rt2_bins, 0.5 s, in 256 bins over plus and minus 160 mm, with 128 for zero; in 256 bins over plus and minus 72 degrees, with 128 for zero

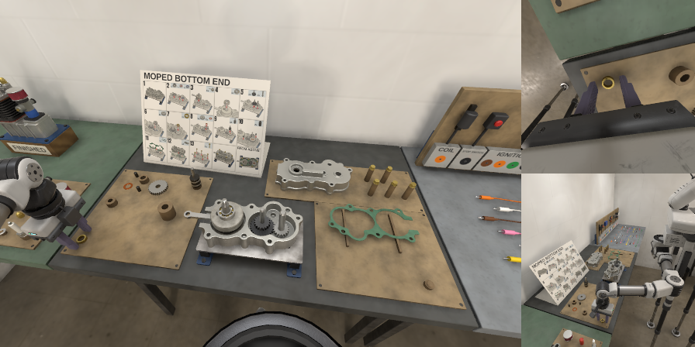R 507 507 844, 0 -1 -100, 100 -2 0, 40. Base. Camera 251 10 1388, 70 8 -71, 12 -99 0

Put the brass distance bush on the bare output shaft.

0 128 128 125 128 128 128 254 128 128 128
